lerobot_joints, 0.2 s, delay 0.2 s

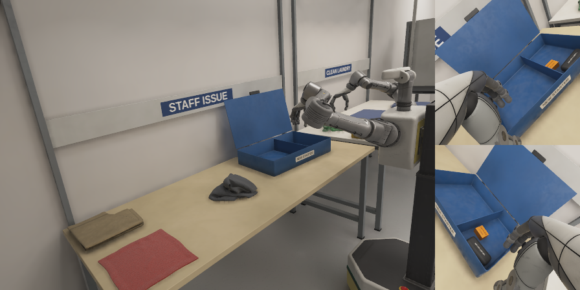R joints 76 84 -36 138 91 -84 58, 508 -236 1133, 0 0 -100, 95 31 0, 60, tips 12 13 134, 25 89 136, 6 89 135, -11 89 131. L joints 105 92 -72 138 93 -70 57, 508 235 1134, 0 0 -100, -95 31 0, 61, tips 12 -12 134, 25 -89 136, 7 -89 136, -11 -89 132. Torso joints 618. Base. Camera -417 1659 1549, 74 -61 -29, -66 -75 -11
{"right_j1.pos": 76.2, "right_j2.pos": 84.0, "right_j3.pos": -36.5, "right_j4.pos": 137.6, "right_j5.pos": 91.3, "right_j6.pos": -84.0, "right_j7.pos": 57.7, "right_grip.pos": 58, "right_thumb_x.pos": 12.4, "right_thumb_y.pos": 12.8, "right_thumb_z.pos": 134.0, "right_index_x.pos": 24.8, "right_index_y.pos": 88.7, "right_index_z.pos": 135.5, "right_middle_x.pos": 6.4, "right_middle_y.pos": 89.0, "right_middle_z.pos": 135.1, "right_ring_x.pos": -11.1, "right_ring_y.pos": 89.3, "right_ring_z.pos": 131.2, "left_j1.pos": 104.6, "left_j2.pos": 91.7, "left_j3.pos": -71.9, "left_j4.pos": 138.2, "left_j5.pos": 93.2, "left_j6.pos": -69.5, "left_j7.pos": 56.7, "left_grip.pos": 58, "left_thumb_x.pos": 12.3, "left_thumb_y.pos": -12.4, "left_thumb_z.pos": 133.8, "left_index_x.pos": 25.3, "left_index_y.pos": -89.1, "left_index_z.pos": 135.8, "left_middle_x.pos": 6.7, "left_middle_y.pos": -89.3, "left_middle_z.pos": 135.6, "left_ring_x.pos": -11.2, "left_ring_y.pos": -89.4, "left_ring_z.pos": 131.6, "t1.pos": 618.2, "forward.pos": 0.0, "left.pos": 0.0, "turn_left.pos": 0.0}

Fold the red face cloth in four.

{"right_j1.pos": 76.3, "right_j2.pos": 84.0, "right_j3.pos": -36.5, "right_j4.pos": 137.6, "right_j5.pos": 91.3, "right_j6.pos": -84.1, "right_j7.pos": 57.8, "right_grip.pos": 57, "right_thumb_x.pos": 12.1, "right_thumb_y.pos": 13.4, "right_thumb_z.pos": 134.0, "right_index_x.pos": 24.9, "right_index_y.pos": 89.1, "right_index_z.pos": 135.5, "right_middle_x.pos": 6.5, "right_middle_y.pos": 89.2, "right_middle_z.pos": 135.1, "right_ring_x.pos": -11.2, "right_ring_y.pos": 89.5, "right_ring_z.pos": 131.2, "left_j1.pos": 104.6, "left_j2.pos": 91.8, "left_j3.pos": -71.9, "left_j4.pos": 138.2, "left_j5.pos": 93.2, "left_j6.pos": -69.5, "left_j7.pos": 56.7, "left_grip.pos": 59, "left_thumb_x.pos": 12.2, "left_thumb_y.pos": -12.7, "left_thumb_z.pos": 133.8, "left_index_x.pos": 25.3, "left_index_y.pos": -88.9, "left_index_z.pos": 135.8, "left_middle_x.pos": 6.7, "left_middle_y.pos": -89.5, "left_middle_z.pos": 135.7, "left_ring_x.pos": -11.2, "left_ring_y.pos": -89.2, "left_ring_z.pos": 131.6, "t1.pos": 618.2, "forward.pos": -5.5, "left.pos": 52.2, "turn_left.pos": 0.0}
